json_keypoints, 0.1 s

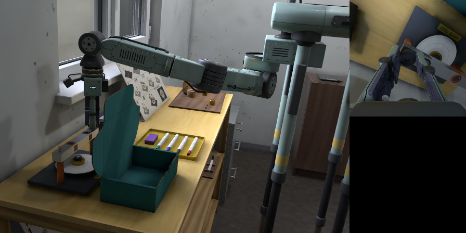R 719 419 132, 0 0 -100, -47 88 0, 28. Base. Camera 232 1385 521, 21 -92 -32, -97 -25 7
{"arm": {"points": [718.4, 418.4, 252.1, 730.1, 397.8, 132.0, 707.3, 440.0, 132.1]}, "base": [0.0, 0.0, 0.000]}

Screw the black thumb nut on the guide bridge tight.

{"arm": {"points": [718.3, 417.4, 252.1, 732.3, 392.2, 132.0, 705.1, 443.6, 132.1]}}
